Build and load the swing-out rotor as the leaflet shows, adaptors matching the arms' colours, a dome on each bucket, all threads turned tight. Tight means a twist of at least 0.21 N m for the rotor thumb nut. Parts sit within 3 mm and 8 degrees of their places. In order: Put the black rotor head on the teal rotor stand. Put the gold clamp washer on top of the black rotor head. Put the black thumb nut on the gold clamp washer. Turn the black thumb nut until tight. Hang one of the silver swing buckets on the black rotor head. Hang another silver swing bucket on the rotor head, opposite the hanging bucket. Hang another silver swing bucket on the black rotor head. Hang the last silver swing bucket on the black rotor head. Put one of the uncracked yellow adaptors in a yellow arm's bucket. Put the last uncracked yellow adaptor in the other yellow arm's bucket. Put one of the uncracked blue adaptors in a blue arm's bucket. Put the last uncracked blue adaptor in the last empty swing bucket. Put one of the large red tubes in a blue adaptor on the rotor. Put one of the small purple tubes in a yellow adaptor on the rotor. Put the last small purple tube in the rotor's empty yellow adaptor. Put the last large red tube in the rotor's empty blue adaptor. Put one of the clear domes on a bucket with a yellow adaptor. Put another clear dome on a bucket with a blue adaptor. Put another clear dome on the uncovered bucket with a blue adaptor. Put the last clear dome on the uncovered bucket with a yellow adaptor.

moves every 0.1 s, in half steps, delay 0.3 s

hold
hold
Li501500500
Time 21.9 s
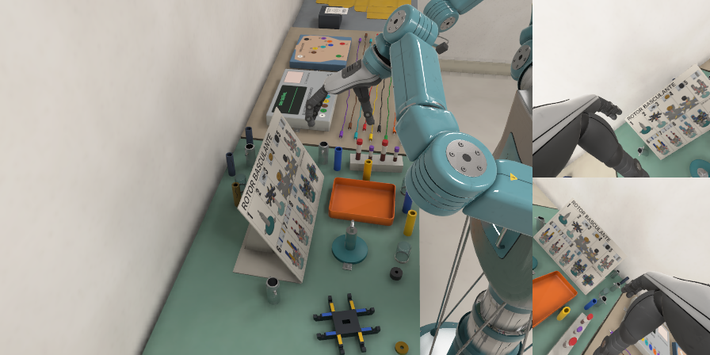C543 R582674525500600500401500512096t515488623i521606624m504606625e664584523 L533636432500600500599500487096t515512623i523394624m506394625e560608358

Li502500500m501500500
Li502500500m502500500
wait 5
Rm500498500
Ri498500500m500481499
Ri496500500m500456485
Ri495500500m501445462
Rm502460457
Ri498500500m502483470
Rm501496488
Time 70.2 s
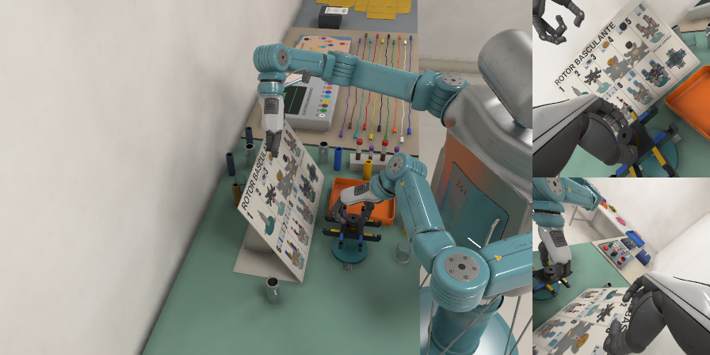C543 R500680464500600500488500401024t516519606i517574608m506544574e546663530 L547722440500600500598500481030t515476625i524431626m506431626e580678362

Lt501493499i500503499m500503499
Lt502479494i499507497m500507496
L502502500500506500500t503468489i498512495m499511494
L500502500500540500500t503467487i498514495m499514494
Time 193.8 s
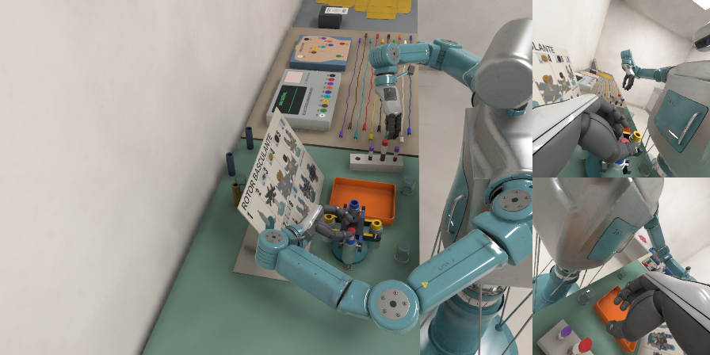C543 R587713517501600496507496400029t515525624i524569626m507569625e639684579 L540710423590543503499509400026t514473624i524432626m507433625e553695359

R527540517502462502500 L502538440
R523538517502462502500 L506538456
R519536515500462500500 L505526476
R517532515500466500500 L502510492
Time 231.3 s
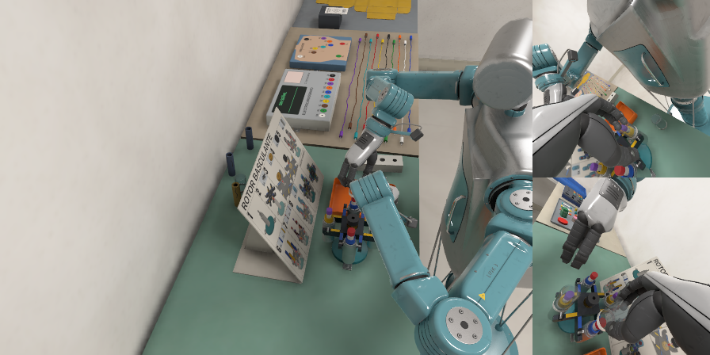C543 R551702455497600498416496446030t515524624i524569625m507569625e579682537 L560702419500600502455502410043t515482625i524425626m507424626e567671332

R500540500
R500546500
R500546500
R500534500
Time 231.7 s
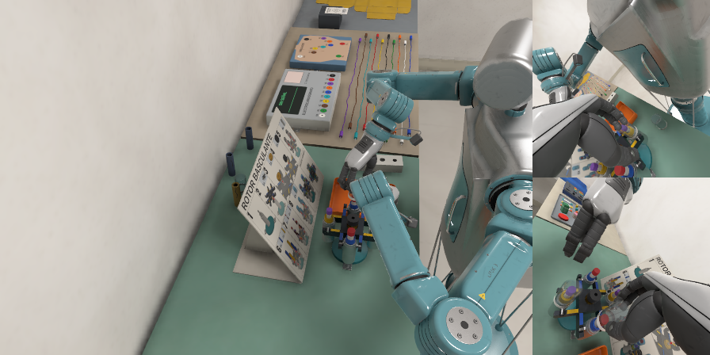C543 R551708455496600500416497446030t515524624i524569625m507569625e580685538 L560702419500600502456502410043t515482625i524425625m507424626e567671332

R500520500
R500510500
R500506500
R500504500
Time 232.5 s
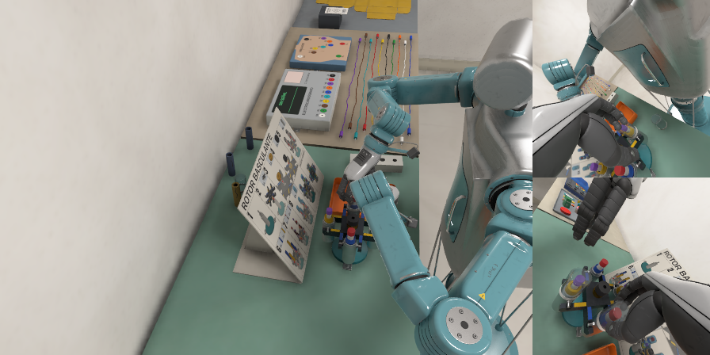C543 R551716455496600500416497446030t515524624i524569625m507569625e582690538 L560702419500600502456502410043t515482625i524425625m507424626e567671332

R502504500
R502506500t501509498i500495499m499495499
R500506500500498500500t500503500i500498500m500498500
Rt500499500i500501500m500501500
R500500500t500499500i500501500m500502500
R500496500t500499500i500502500m500502500
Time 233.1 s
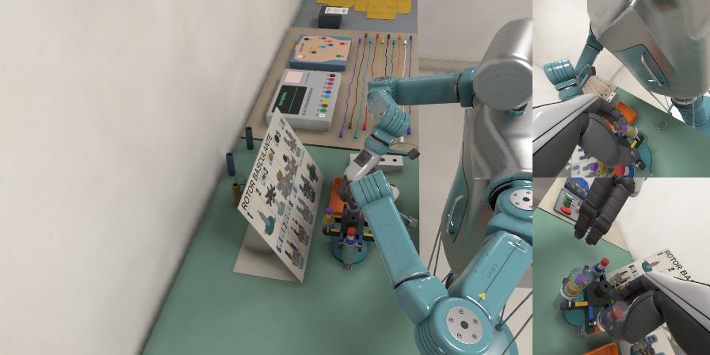C543 R551717455496600500416497445031t515523624i524569625m506569625e583691539 L560702419500600502456502410043t515482625i524425625m507424626e567671332

R500480500t500498500i500503500m500503500
R500464500t500496500i500504500m500503500
R502450500t500497500m500504500
R502444500
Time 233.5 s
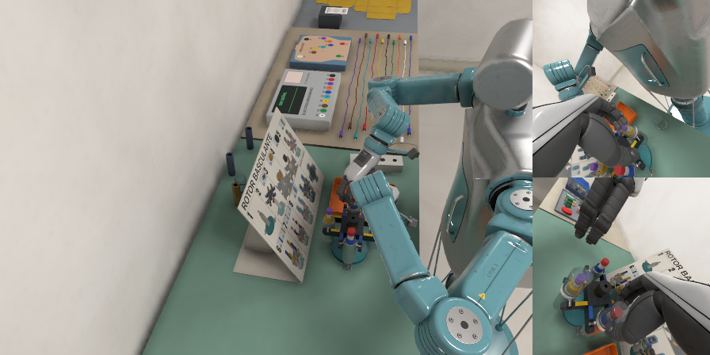C543 R551715455496600500417497445035t515521624i524572625m506572625e582690539 L560702419500600502456502410043t515482625i524425625m507424626e567671332

R500450500t500499500i499501500
R498462500
R500478500i500501500
Ri500501500
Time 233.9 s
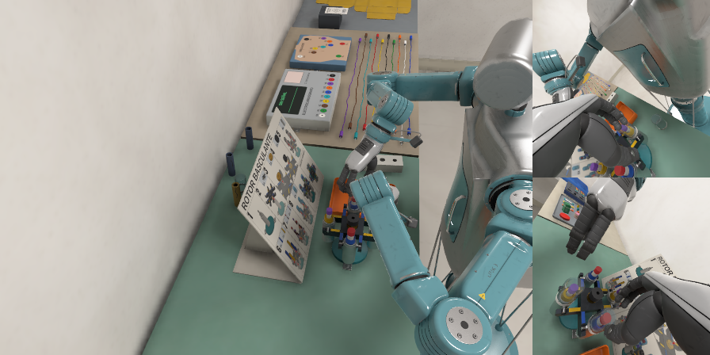C543 R551705455496600500417497445041t515519624i524575625m506575625e580684537 L560702419500600502456502410043t515482625i524425625m507424626e567671332

hold
hold
B500500503
B500500512
B500500526
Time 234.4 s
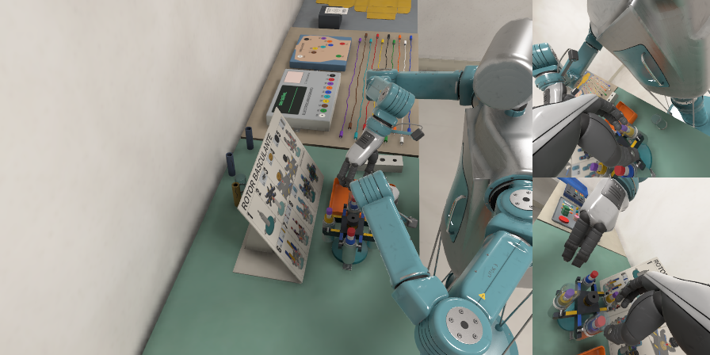C543 R551702455496600500417497445042t515518624i524576625m506575625e579682537 L560702419500600502456502410043t515482625i524425625m507424626e567671332

B501499540
B501499551
B501499561
B501499568
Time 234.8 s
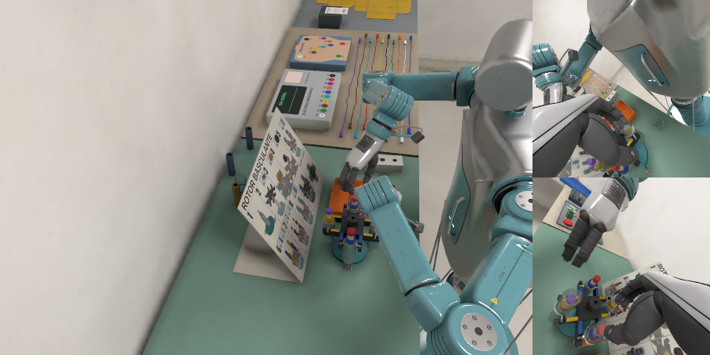C543 R550702448496600499421497439042t515518624i524576625m506575625e573682532 L562702413500600502462502407043t515482625i524425625m507424626e575671327

R500500498 B501499572
B501499573
B501499573
B501499569
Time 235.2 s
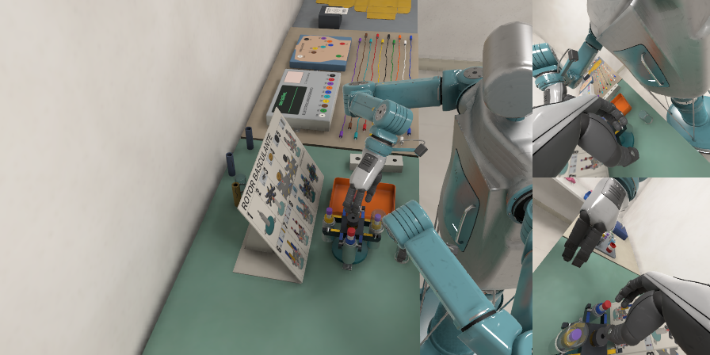C543 R551702429497600499434497425042t515518624i524576625m506575625e556682515 L569702397500600502481502402043t515482625i524425625m507424626e599671315

B501499563
B501500554
B500500543
B500500530
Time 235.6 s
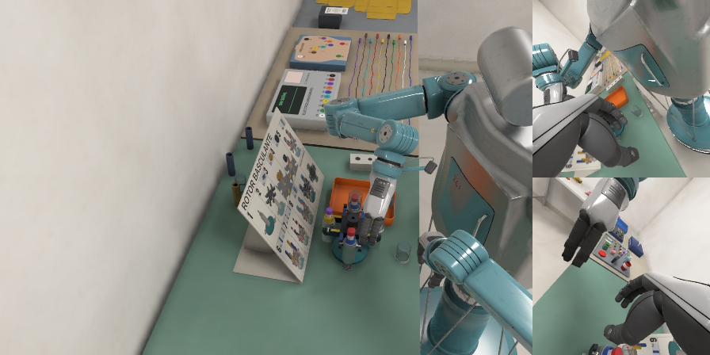C543 R555702408497600498452497412042t515518624i524576625m506575625e543682494 L580702381499600502502502400043t515482625i524425625m507424626e627671307

B500499517
hold
hold
hold
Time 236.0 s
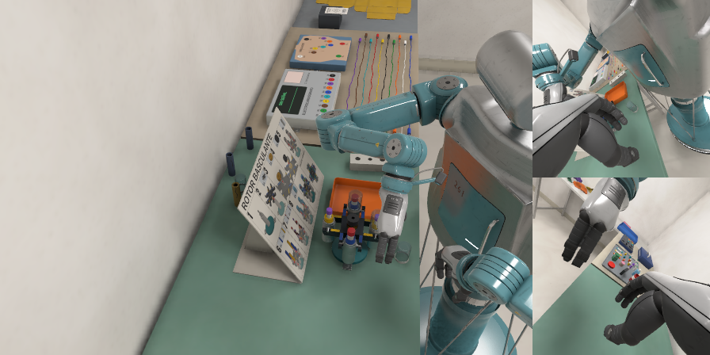C543 R559702399497600498461497408042t515518624i524576625m506575625e538682483 L587702375499600502512502401043t515482625i524425626m507424626e641671306

hold
R482490511 L499506518t500501500i500499500m500499500
R463480521 L495516540500502500500t500504500i500496500m500496500
R437468532500500498500 L488530566i500496500
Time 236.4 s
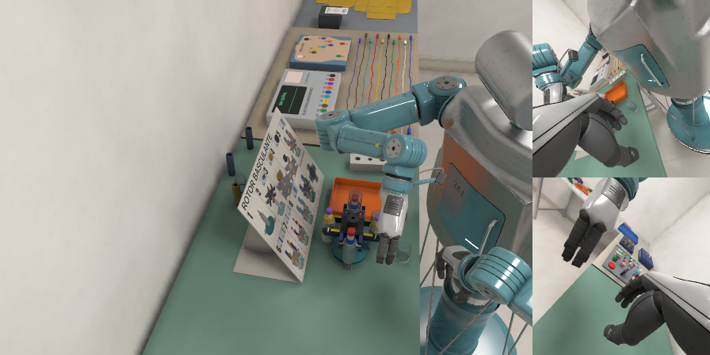C543 R559702400497600498461497408042t515518624i524576625m506575625e538682483 L587702375499600502512502401043t515482625i524425626m507424626e640671306

R419464537502500498500 L485544583502504500500
R409460539 L485554591502504500500
R407458537502500498500 L487558593
R407458539 L491560592500502500500e419530541
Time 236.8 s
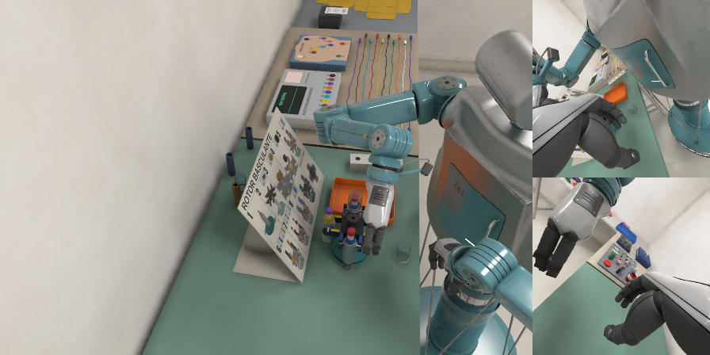C543 R548696405498600498461498408042t515518624i524576625m506575625e537680491 L585708387500600502511502401050t515486625i524421625m507421626e630674308

R407460541 L493562592502504500500e424532547
R407458543 L495562592502504502500
R413460543502500500500 L499564590502504502500
R427464543 L501562588
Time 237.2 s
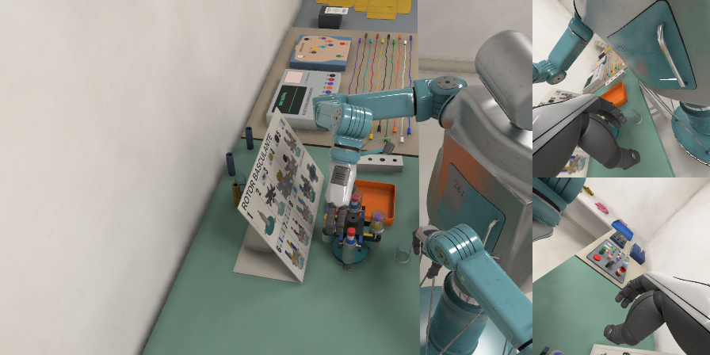C543 R529688414499600499461499408042t515518624i524576625m506575625e537675500 L583721406501600502508502400051t515486625i524421625m507420626e613681317

R445472538 L501556586502502500500
R471484525 L499536574502502502500
L494516556502502502500
R500500500 L495504530
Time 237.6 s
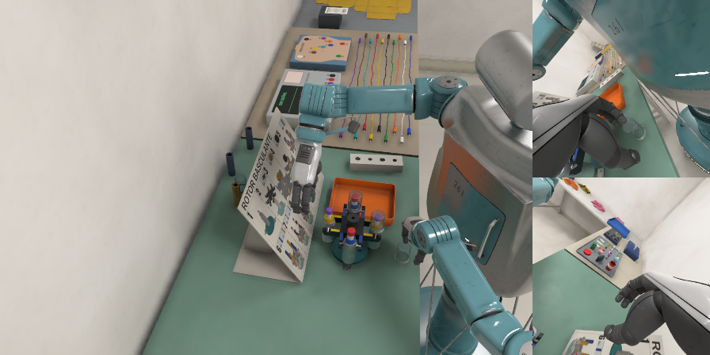C543 R513680422500600500461500408042t515518624i524576625m506575625e537671503 L583733424501600503506503400051t515486625i524421625m507420626e600690330

R500500498
L498500500500500500500
R500500500500500498500
R500500500
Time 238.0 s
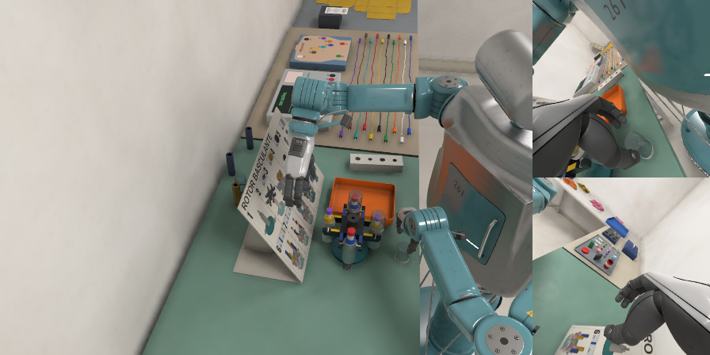C543 R512680424500600500461500408042t515518624i524576625m506575625e537671504 L582735432500600504505504400051t515486625i524421625m507420626e595693336

hold
hold
R496480494t500496500i500504500m500504500 L500518498t500496500i500501500m500501500
R488458492498502502500 L498536498t500492499i500503500m499503499
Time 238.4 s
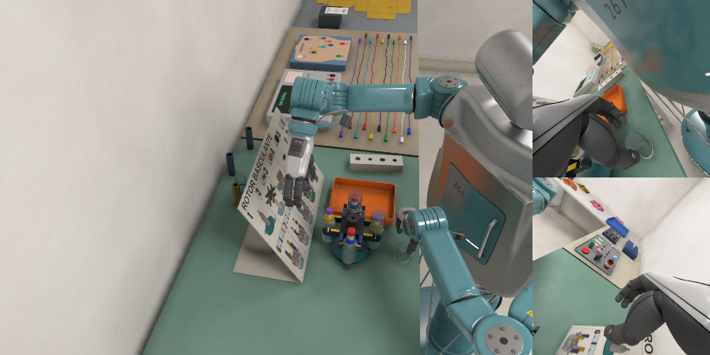C543 R512680423500600500461500408042t515518624i524576625m506575625e537671504 L582735432500600504505504400051t515486625i524421625m507420626e595693336

R478448509496502502500 L500544498t500494500i500505500m500505500
R469450537494500502500 L500538498t500495500i500505500m500505500
R463460571494502502500t500499500 L500522500t500497500i500505500m500505500
R461474597494502504500 L500508500t500496500i500505500m500505500
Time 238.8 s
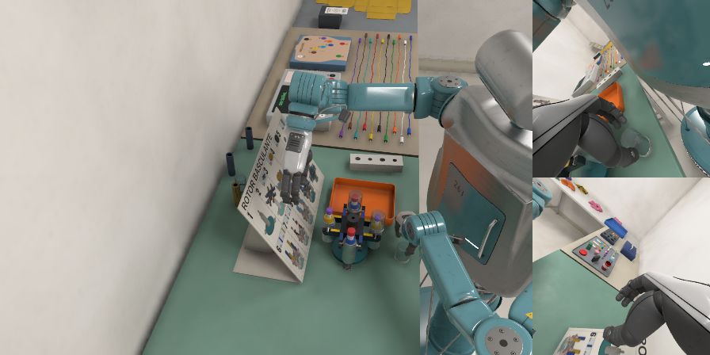C543 R510673423500600499460499408049t515515624i524579625m506579625e536667502 L582741432500600504505504400042t515480624i524423626m506423625e597696336

R462488609494502504500 Lt500496500i500505500m500505500
R464500613 Lt500496500i500506500m500505500
R466508613496502502500e525512577 Lt500499500i500501500m500501500
R468512613494502502500 Lt500494498i499503499m500502499
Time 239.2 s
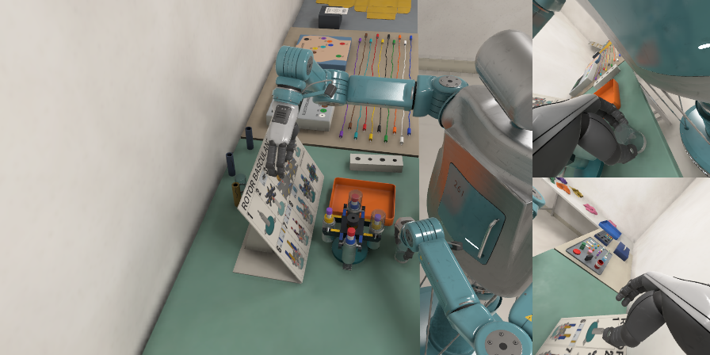C543 R502667441497600494459493409050t515514624i524580625m506579625e538667513 L582744432500600504505504400033t515477625i524429626m507429625e597698336

R470516613494502502500 Lt501488497i499505498m500504498
R470522613496502502500 L500498500t501486497i499507498m500505498
R472528611496502502500 L498484498
R472532611494500502500 L496462496500498500500m500505498
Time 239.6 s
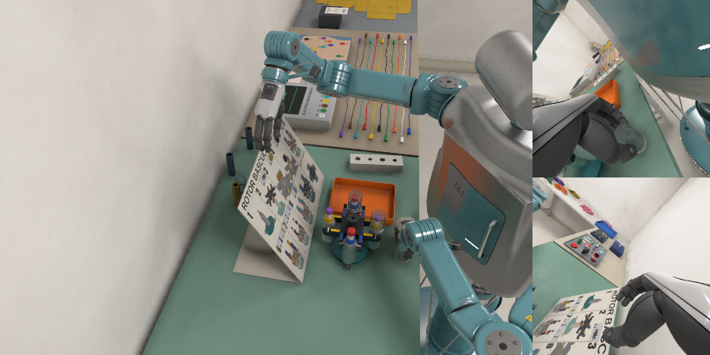C543 R495669464495599490458489410050t515514624i524580625m506579625e544670529 L582744432500600504505504400031t515476624i524430625m507430625e597698336

R470538609494500502500 L494438490500494500500e490460488
R470544607496502502500 L492420486500490500500e489448484
R468552601496502502500 L491408482500488500500
R465558595494502502500 L489402480500486500500
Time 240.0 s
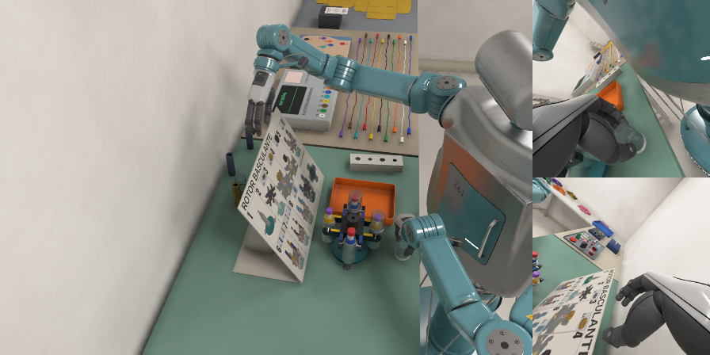C543 R489676487494599486458484410050t515514624i524580625m506579625e551674540 L581737431500600504507504400030t515475624i524430625m507431625e596693335

R461568585494502504500 L481406475500484500500
R459578576494502504500 L469412471500484498500
R456590556494502504500 L449428470500484498500
R455600534494502504500e487522482 L429442471500484500500
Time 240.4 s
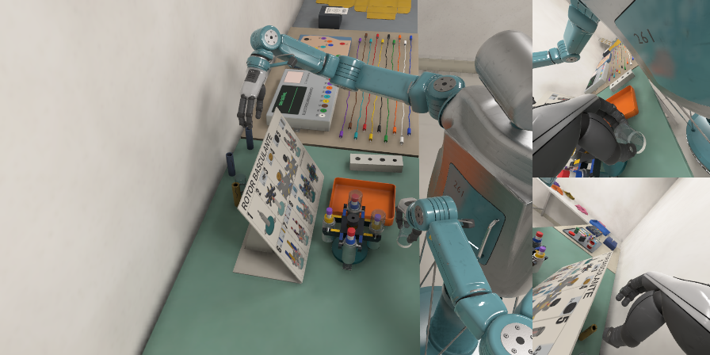C543 R481687507491598481458479412050t515514624i524580625m506579625e555677544 L578717426499600504517504401030t515475624i524430625m507431625e595682331

R458608512496502504500e485526477 L413458477500486500500
R464610493496504504500 L405468487500486500500
R475610477496504502500 L404480505498486500500
R487606466494502502500 L409490519498486500500
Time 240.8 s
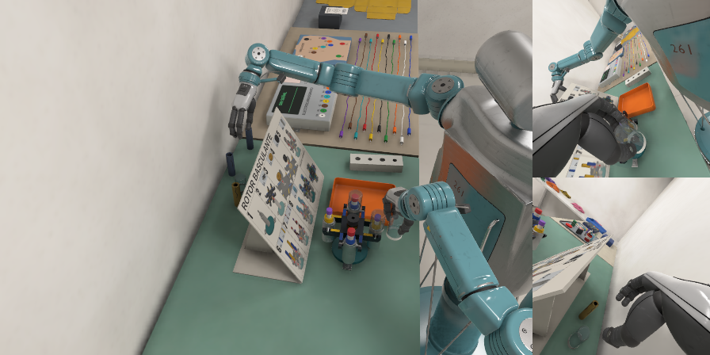C543 R472707515489597477457474413050t515514624i524580625m506579625e553682541 L565704420499600504527504404030t515475624i524430625m507431625e595674330

R497586466 L427500529500488502500
R503564474498502504500 L451504528500490502500
R505532484 L477504519
R504510494 Le496492506
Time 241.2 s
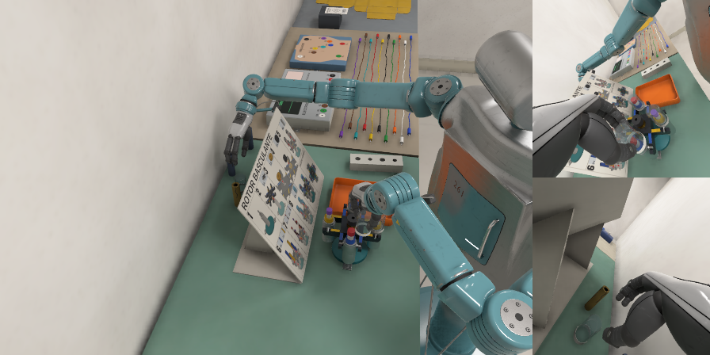C543 R469729509487595473456470415050t515514624i524580625m506579625e552691536 L547702423500600503536503407030t515475624i524430625m507431625e588672339

R500500498498500500500
hold
hold
hold
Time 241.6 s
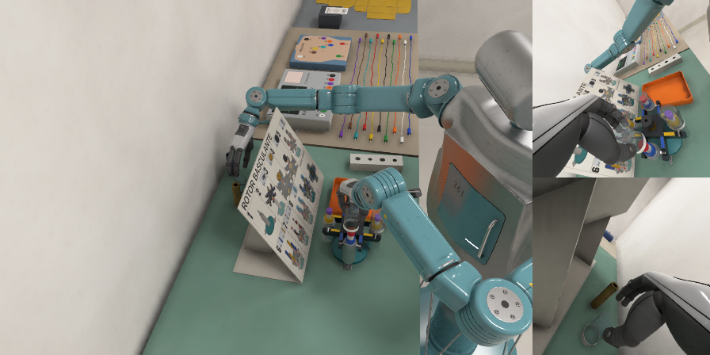C543 R469733507485595473456469416050t515514624i524580625m506579625e554694536 L544702426499600503538503408030t515475624i524430625m507431625e587671341

hold
L500508500498500498500
L500518498
L500530500498500498500
L500540500
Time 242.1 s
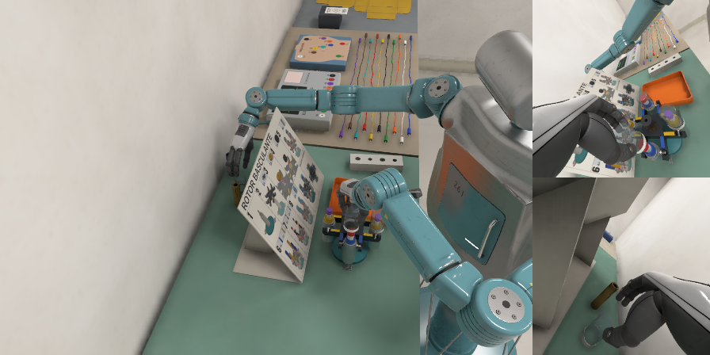C543 R469733507486595472456469416050t515514624i524580625m506579625e554694536 L544703426499600503538503408030t515475624i524430625m507431625e586671341

L500546500
L500546500
L500534500
L500520500
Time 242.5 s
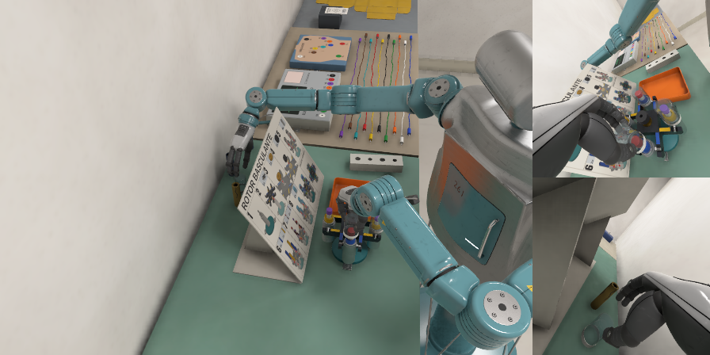C543 R469733507486595472456469416050t515514624i524580625m506579625e554694536 L544710426500600502538502408030t515475624i524430625m507431625e587676341

L500510500
L500506500
L502506500
hold
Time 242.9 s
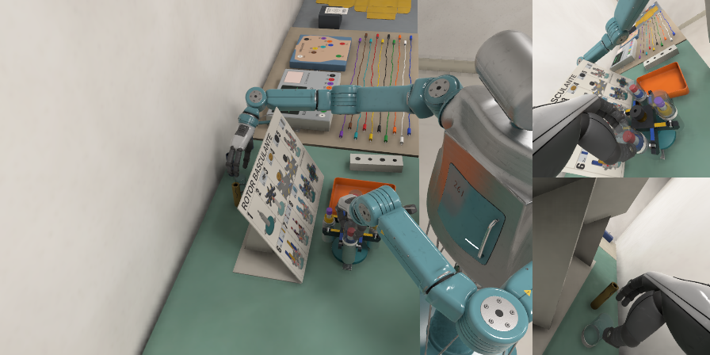C543 R469733507486595472456469416050t515514624i524580625m506579625e554694536 L543715426500600502539502408030t515475624i524430625m507431625e587678341

hold
L500506498
hold
hold
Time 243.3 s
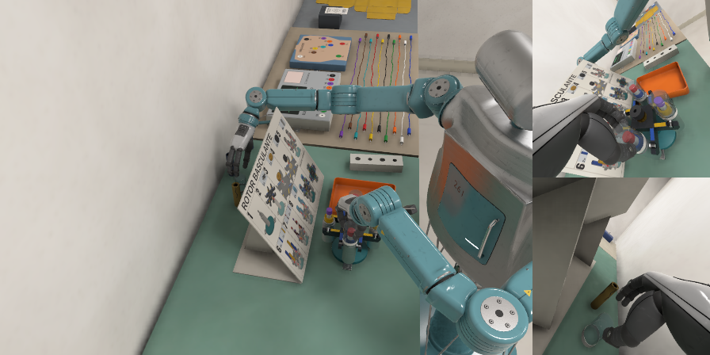C543 R469733507486595472456469416050t515514624i524580625m506579625e554694536 L544715426500600502539502408030t515475624i524430625m507431625e587678341

hold
L502496500
L502488500
hold
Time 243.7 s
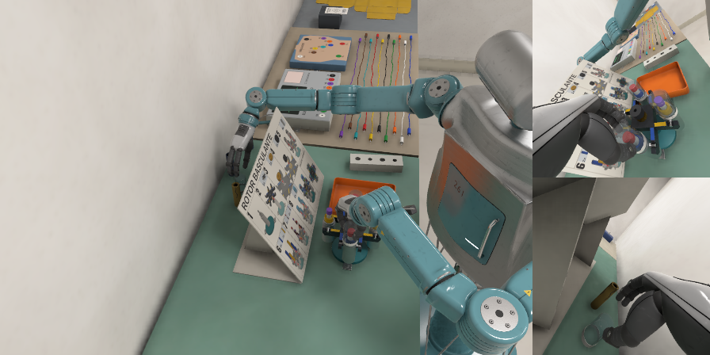C543 R469733507486595472456469416050t515514624i524580625m506579625e554694536 L543715425500600502539502408030t515475624i524430625m507431625e587678341

L500494500
hold
hold
Lt502487497m499505499
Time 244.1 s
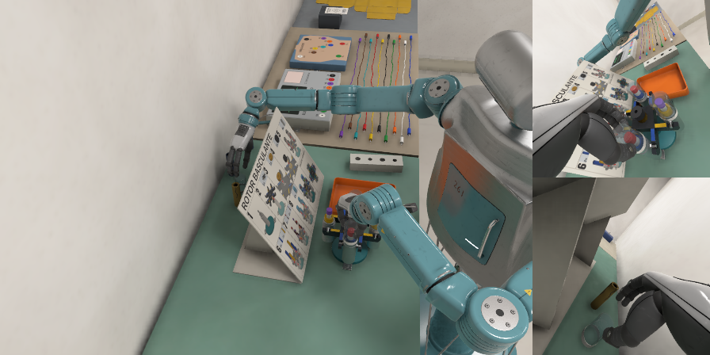C543 R469733507486595472456469416050t515514624i524580625m506579625e554694536 L544714425500600502538501408030t515475624i524430625m507431625e587678341

hold
hold
L500502500500500498500
L498504500
L498506500
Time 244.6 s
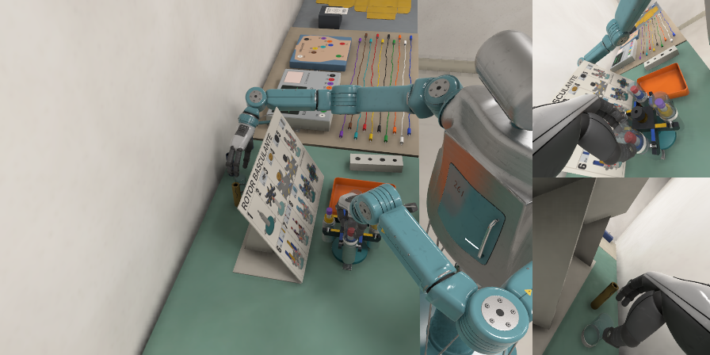C543 R469733507486595472456469416050t515514624i524580625m506579625e554694536 L544713425500600502538502408030t515475624i524430625m506431625e587678341

L496508500
L498506498
hold
L504502498
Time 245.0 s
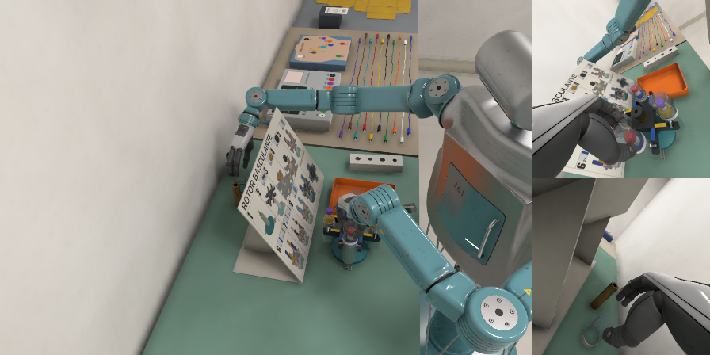C543 R469733507486595472456469416050t515514624i524580625m506579625e554694536 L543714425501600502539501408030t515475624i524430625m506431625e587678341

L506502498
L504502500
L502500502
L500500504
